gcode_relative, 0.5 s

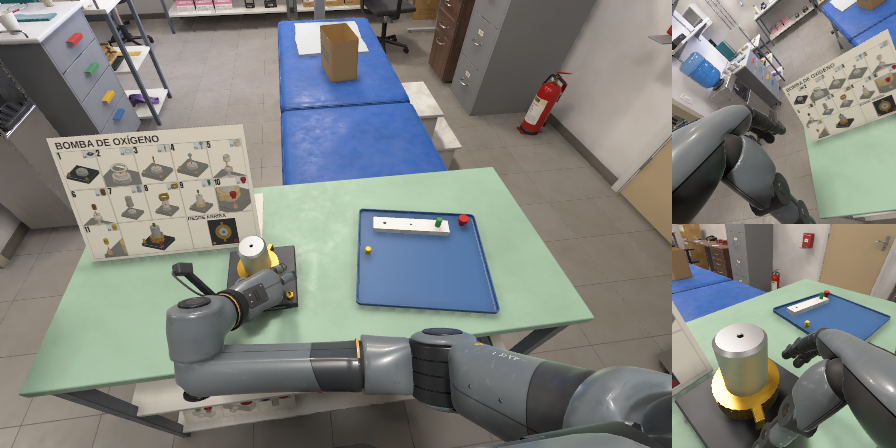R 472 102 87, 50 18 -85, 34 -94 0, 96, tips 17 -12 122, 29 105 124, 6 106 125, -13 40 66. L 359 422 456, -1 0 -100, -95 -30 1, 96, tips 17 13 122, 29 -106 123, 6 -107 125, -18 -107 121. Base. Head -8 50. Camera 126 -10 678, 63 -9 -77, -14 -99 0

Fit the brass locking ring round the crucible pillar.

T1 G91 G1 X0.0 Y0.4 Z-0.1 A0.0 B0.0 C0.0 S31.9
T1 M100 (thumb) 43.2 114.6 -48.2
T1 M100 (index) 3.7 38.7 -26.5
T1 M100 (middle) 0.0 42.6 -18.0
T1 M100 (ring) -7.3 96.5 38.3
M100 (base) -0.2 0.0 0.2
